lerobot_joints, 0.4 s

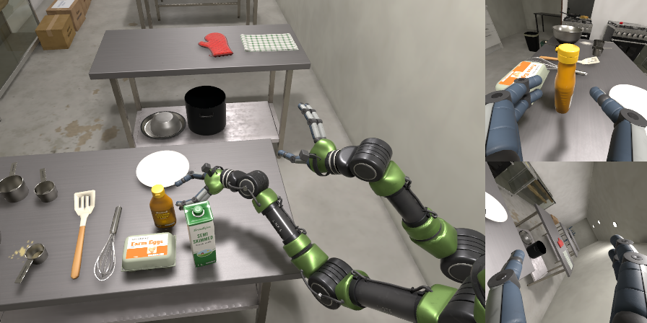R joints -59 64 69 -12 -80 41, 600 440 368, 90 43 0, 17 -36 92, 126, tips 0 -75 146, 12 74 147, -12 74 147. L joints 34 38 78 -29 -45 129, 616 767 134, -10 94 -31, 99 11 0, 73, tips 0 46 145, 12 -44 146, -12 -44 146. Torso joints 420. Camera -81 669 943, 71 -10 -70, -12 -99 1
{"right_j1.pos": -58.7, "right_j2.pos": 63.6, "right_j3.pos": 69.4, "right_j4.pos": -12.2, "right_j5.pos": -80.3, "right_j6.pos": 40.7, "right_grip.pos": 100, "right_thumb_x.pos": 0.0, "right_thumb_y.pos": -74.9, "right_thumb_z.pos": 145.6, "right_index_x.pos": 11.5, "right_index_y.pos": 73.7, "right_index_z.pos": 146.7, "right_middle_x.pos": -11.5, "right_middle_y.pos": 73.7, "right_middle_z.pos": 146.7, "left_j1.pos": 33.8, "left_j2.pos": 38.1, "left_j3.pos": 78.1, "left_j4.pos": -29.4, "left_j5.pos": -44.9, "left_j6.pos": 129.0, "left_grip.pos": 58, "left_thumb_x.pos": 0.0, "left_thumb_y.pos": 45.5, "left_thumb_z.pos": 145.4, "left_index_x.pos": 11.5, "left_index_y.pos": -44.1, "left_index_z.pos": 146.4, "left_middle_x.pos": -11.5, "left_middle_y.pos": -44.1, "left_middle_z.pos": 146.4, "t1.pos": 419.7}

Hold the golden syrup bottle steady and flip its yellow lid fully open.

{"right_j1.pos": -58.7, "right_j2.pos": 63.6, "right_j3.pos": 69.5, "right_j4.pos": -12.2, "right_j5.pos": -80.3, "right_j6.pos": 40.7, "right_grip.pos": 100, "right_thumb_x.pos": 0.0, "right_thumb_y.pos": -74.8, "right_thumb_z.pos": 145.6, "right_index_x.pos": 11.5, "right_index_y.pos": 73.6, "right_index_z.pos": 146.8, "right_middle_x.pos": -11.5, "right_middle_y.pos": 73.6, "right_middle_z.pos": 146.8, "left_j1.pos": 37.8, "left_j2.pos": 40.8, "left_j3.pos": 69.3, "left_j4.pos": -27.9, "left_j5.pos": -37.5, "left_j6.pos": 128.5, "left_grip.pos": 47, "left_thumb_x.pos": 0.0, "left_thumb_y.pos": 40.3, "left_thumb_z.pos": 145.4, "left_index_x.pos": 11.5, "left_index_y.pos": -38.9, "left_index_z.pos": 146.4, "left_middle_x.pos": -11.5, "left_middle_y.pos": -38.9, "left_middle_z.pos": 146.4, "t1.pos": 419.7}
